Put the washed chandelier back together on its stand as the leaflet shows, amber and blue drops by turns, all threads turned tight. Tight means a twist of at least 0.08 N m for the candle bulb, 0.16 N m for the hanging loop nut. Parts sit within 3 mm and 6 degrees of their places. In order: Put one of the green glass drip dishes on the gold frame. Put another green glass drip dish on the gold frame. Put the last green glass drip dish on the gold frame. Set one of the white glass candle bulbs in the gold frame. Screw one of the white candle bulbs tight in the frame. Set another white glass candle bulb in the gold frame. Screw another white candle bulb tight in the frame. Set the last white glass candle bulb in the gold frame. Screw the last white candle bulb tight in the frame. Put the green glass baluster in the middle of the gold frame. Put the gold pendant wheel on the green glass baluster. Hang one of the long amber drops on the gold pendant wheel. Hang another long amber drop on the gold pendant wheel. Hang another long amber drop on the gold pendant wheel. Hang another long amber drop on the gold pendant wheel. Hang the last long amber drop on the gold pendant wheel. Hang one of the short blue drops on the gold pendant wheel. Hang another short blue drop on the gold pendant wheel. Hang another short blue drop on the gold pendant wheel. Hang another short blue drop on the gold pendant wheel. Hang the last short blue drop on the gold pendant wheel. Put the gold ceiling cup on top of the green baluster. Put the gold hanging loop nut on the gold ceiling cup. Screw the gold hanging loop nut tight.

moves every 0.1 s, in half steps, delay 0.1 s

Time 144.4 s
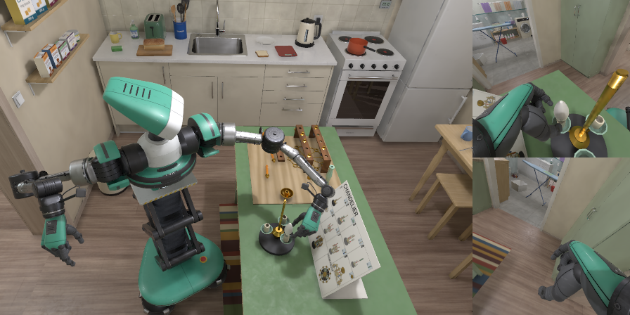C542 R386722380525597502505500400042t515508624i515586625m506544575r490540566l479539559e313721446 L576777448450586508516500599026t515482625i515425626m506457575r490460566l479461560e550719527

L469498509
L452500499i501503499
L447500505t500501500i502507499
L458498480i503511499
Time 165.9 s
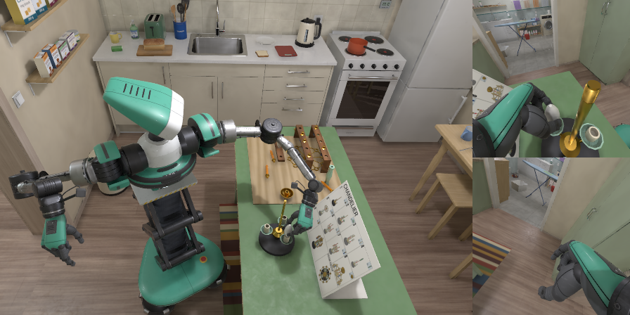C542 R386721380525597502505500400042t515508624i515586625m506544575r490540566l479539559e313721446 L569778444450586498497501600014t517474624i515433625m507456567r490460560l479460554e549718537

L500500500502536500500t499475492i504526491m500500497r500499497l500499498
L500500500502536500500t499478493i504523492l500499498
L500500500502538500500t499475492i505526491m500499498r500499498l500499498
L500500500500538500500t499472490i505528489
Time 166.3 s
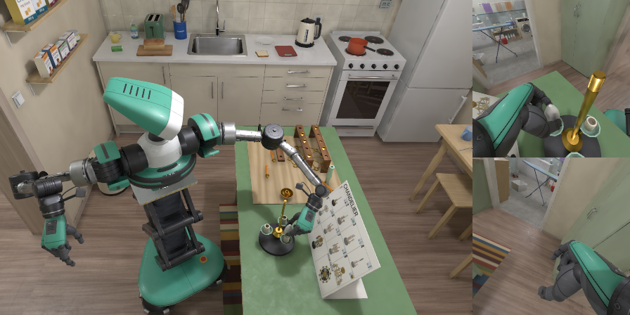C542 R386721380525597502505500400042t515508624i515586625m506544575r490540566l479539559e313721446 L568778444451586510522501598014t518473624i516434625m507456564r490459557l478459552e550719526

L502500500500536500500t498473490m500499499r500499499
L504500498500532500500t498472490i502528489r500498499
L504500498502528498500i504528489
L506500501502522498500
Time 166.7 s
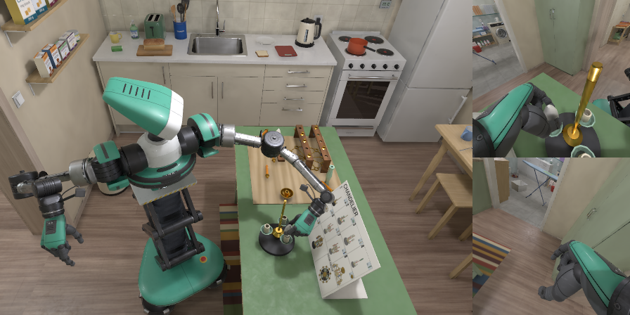C542 R385721380525597501505500400042t515508624i515586625m506544575r490540566l479539559e313721446 L568778445454586521543501590011t519471624i518437625m507455563r490457556l478458551e550721516

L508500499500512498500
hold
hold
Lt497480493i504521493
L510502499502500498500t499493498i501507498
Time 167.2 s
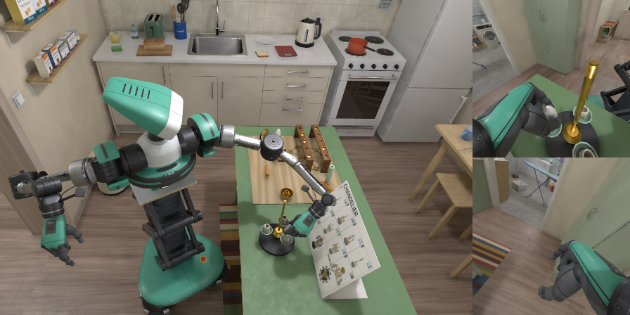C542 R385721380526597501505500400042t515508624i515586625m506544575r490540566l479539559e313721446 L567777445456586524548501588010t519471624i515437625m507455563r490457555l478458551e549721513

Lt500501500i500499500
Lt499502500
Lt498502500i499499500
Lt498502500i499500500
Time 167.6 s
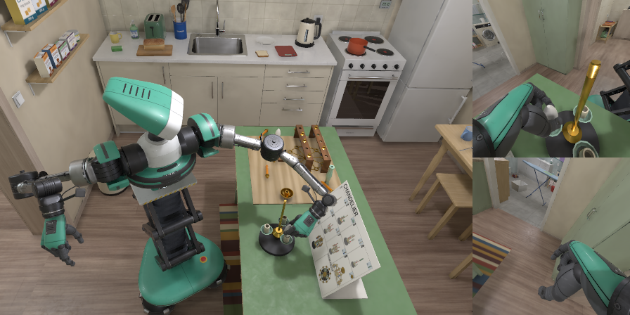C542 R386721380525597502505500400042t515508624i515586625m506544575r490540566l479539559e313721446 L568777445456586524549500587014t520473624i516433626m507455563r490457555l478458551e549721512

Lt498505500i499497499m500500502r500501501l500501501
Lt497512500i500490499m500501506r500501502
L502500500t496513500i500487499m500502507r500502506l501502505
Lt497508500m500501507r500501504l501501503
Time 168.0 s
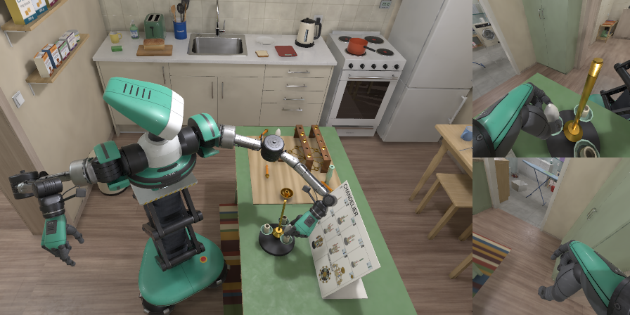C542 R386721380525597502505500400042t515508624i515586625m506544575r490540566l479539559e313721446 L569778445456587524549500587025t517481624i515426625m507456566r490458557l478459552e549721512

Li500497500m500500506r500502507l501501503
Ll501501504
L500496498i500502501r500501505
L506488497r500500502l500500503
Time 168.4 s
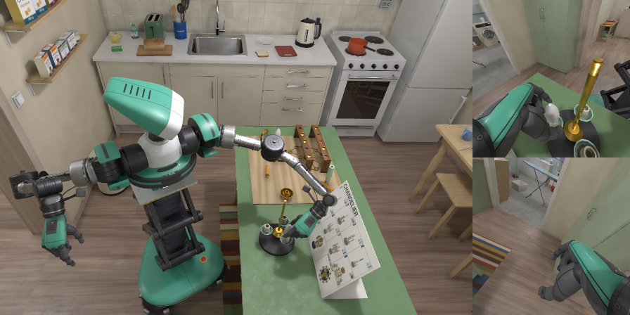C542 R386721380525597502505500400042t515508624i515586625m506544575r490540566l479539559e313721446 L569778445456587524548500588034t515486624i515420625m507456573r490460564l479461557e549721512

L511476493i500501500
L519462490l500500501
L525450486500498500500
L535434489500488500500
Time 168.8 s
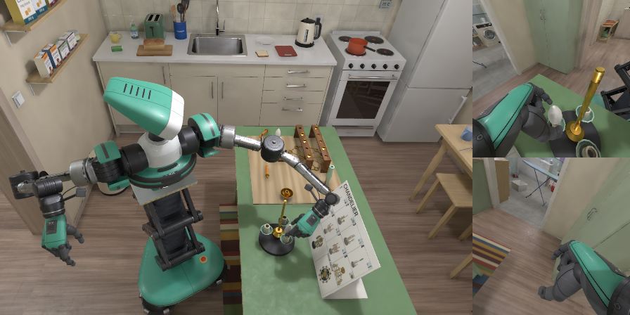C542 R386721380525597501505500400042t515508624i515586625m506544575r490540566l479539559e313721446 L572772443456587524548500588033t515486624i515421625m507456574r490460566l479461559e548719507

L543424496500478500500
L547424514500472500500e503464514
L545434530500470500500
L540454544500472500500
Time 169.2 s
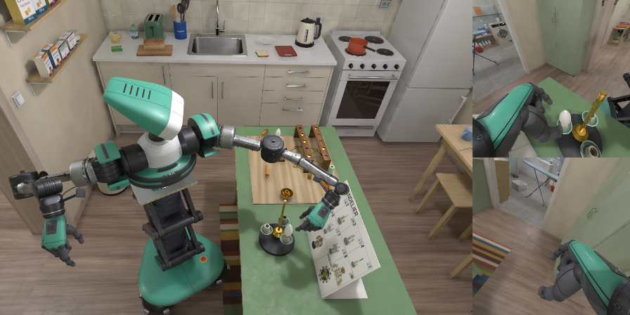C542 R386721380525597502505500400042t515508624i515586625m506544575r490540566l479539559e313720446 L580757443453587517534500594033t515486624i515421625m507456574r490460566l479461559e549713509

L534472545500478500500
L522486538500484500500
L516492526500488500500
L507496515
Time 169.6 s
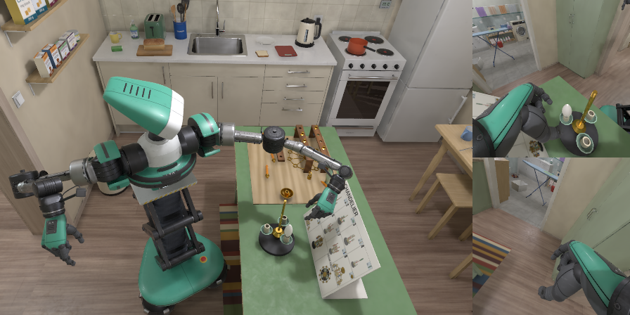C542 R386721380525597502505500400042t515508624i515586625m506544575r490540566l479539559e313721446 L586752451451587510520500598033t515486624i515421625m507456574r490460566l479461559e550712519

hold
hold
hold
B497501503
B487504511
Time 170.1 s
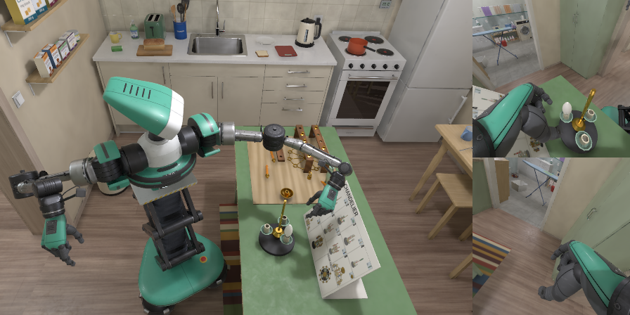C542 R386721380525597502505500400042t515508624i515586625m506544575r490540566l479539559e313721446 L587752452451587509518500598033t515486624i515421625m507456574r490460566l479461559e550711520

B473508523
B459511534
B449514543
L496496512 B442516549
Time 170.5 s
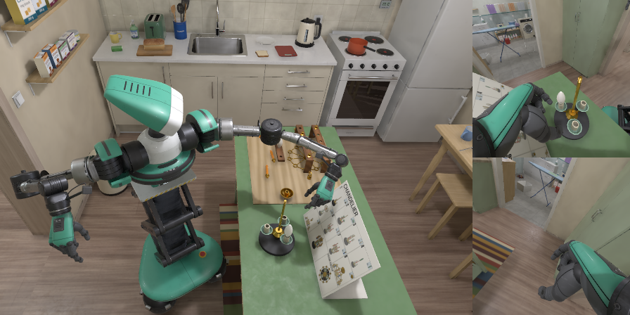C542 R392722388525597504512501401042t515508624i515586625m506544575r490540566l479539559e314720451 L587752475450586506511500599033t515486624i515421625m507456574r490460566l479461559e544711545

B440516551
B442515549
B449513544
B458511536
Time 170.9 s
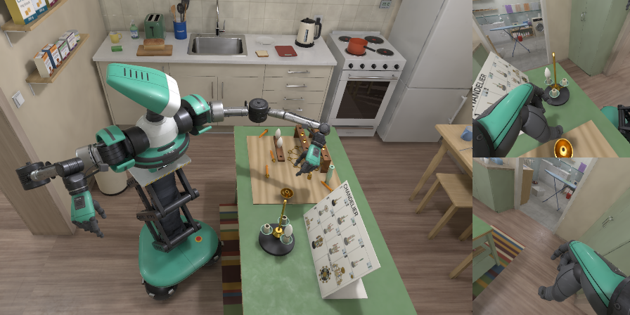C542 R399721410524597507526500403042t515508624i515586625m506544575r490540566l479539559e314720459 L581752522450587498497500600033t515486624i515421625m507456574r490460566l479461559e529712583

B471508525
B486505512
hold
hold
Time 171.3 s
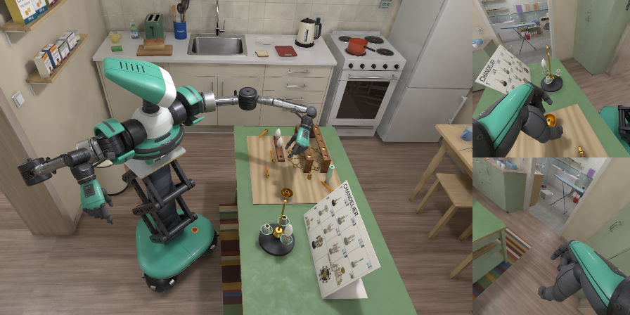C542 R401721419524597508531500405042t515508624i515586625m506544575r490540566l479539559e314721462 L576751542451587495491501600033t515486624i515421625m507456574r490460566l479461559e523712596

hold
hold
hold
hold
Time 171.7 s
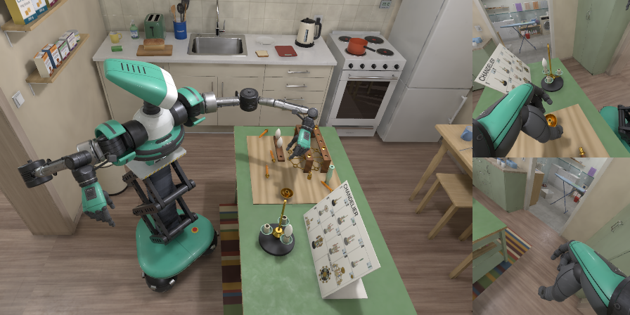C542 R402721417524597508531500405042t515508624i515586625m506544575r490540566l479539559e314721462 L576752541450587496492500600033t515486624i515421625m507456574r490460566l479461559e523711595

hold
hold
L502498511500494500500
L503498531500488500500
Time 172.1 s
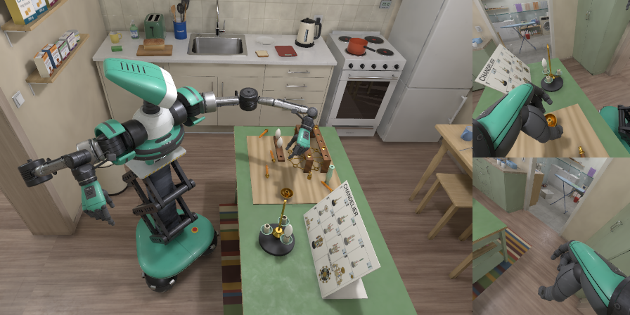C542 R402722417524597508531500405042t515508624i515586625m506544575r490540566l479539559e314721462 L576752541450587496491500600033t515486624i515421625m507456574r490460566l479461559e523711597

L505498553500482500500
L507502567500476500500
L508508580501468498500
L508514591501464498500
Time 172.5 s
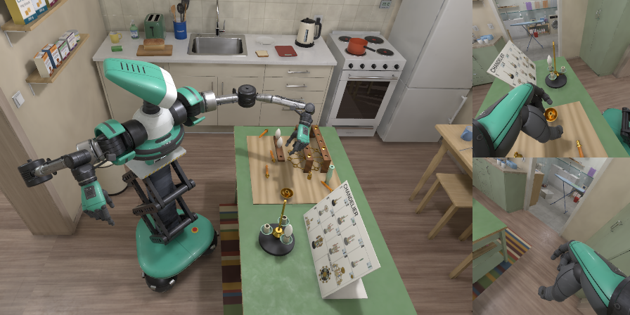C542 R402721417524597508531500405042t515508624i515586625m506544575r490540566l479539559e314721462 L578752551451587489477500597033t515486624i515421625m507456574r490460566l479461559e519712610

L505520598500460500500
L503524600500460500500
L501526597500460500500
L502528595500460500500
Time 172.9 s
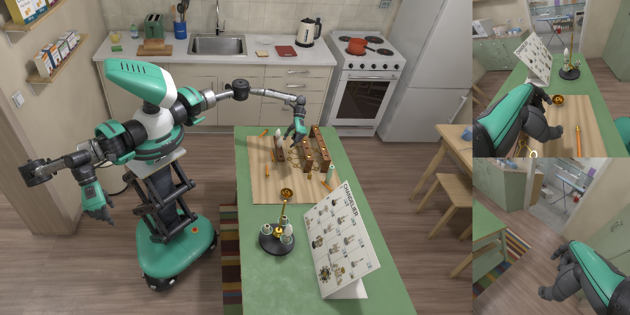C542 R402721417524597508531500405042t515508624i515586625m506544575r490540566l479539559e314721462 L579756568456587478455500589033t515486624i515421625m507456574r490460566l479461559e511714624

L502534595500460500500
L500536594500460500500
L500538596500460500500e445508550
L500540596500460500500e447508544
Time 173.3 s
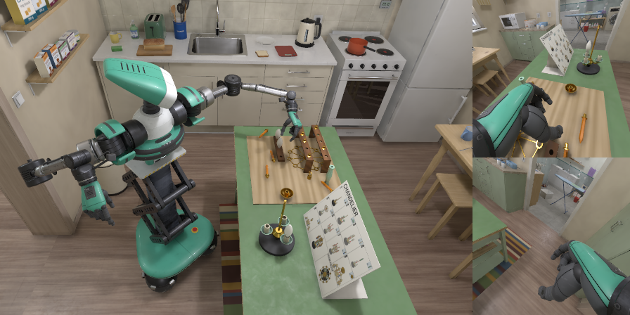C542 R402721417524597508531500405042t515508624i515586625m506544575r490540566l479539559e314721462 L580763590465587465429500570033t515486624i515421625m507456574r490460566l479461559e497715638

L500546594500460500500e452508535
L500548594500460500500e454504530
L498556595500460500500e462510526
L499558592500462500500
